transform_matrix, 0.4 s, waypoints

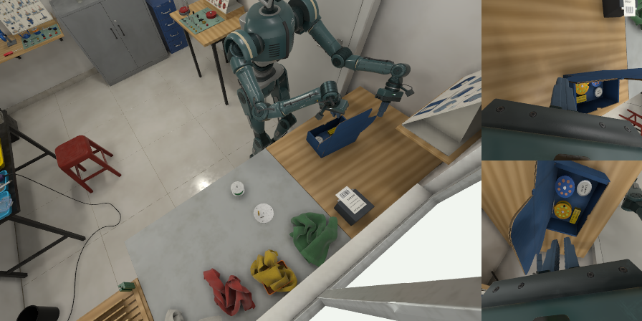R 542 -52 262, 11 41 -90, -95 -21 -22, 10. L 655 171 180, 22 -46 -86, -50 -81 31, 0. Base. Camera 877 -792 1116, -45 25 -86, 63 77 -11
right matrix: 0.278 -0.954 0.115 0.542 -0.887 -0.209 0.411 -0.052 -0.368 -0.216 -0.904 0.262; gripper: 0.010
left matrix: 0.842 -0.495 0.216 0.655 -0.359 -0.811 -0.462 0.171 0.404 0.311 -0.860 0.180; gripper: 0.000
base: 0.000 0.000 0.000

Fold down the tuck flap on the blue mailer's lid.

right matrix: 0.023 -0.982 0.187 0.556 -0.866 0.074 0.494 -0.052 -0.499 -0.173 -0.849 0.300; gripper: 0.000
left matrix: 0.837 -0.506 0.209 0.655 -0.371 -0.805 -0.462 0.171 0.403 0.309 -0.862 0.180
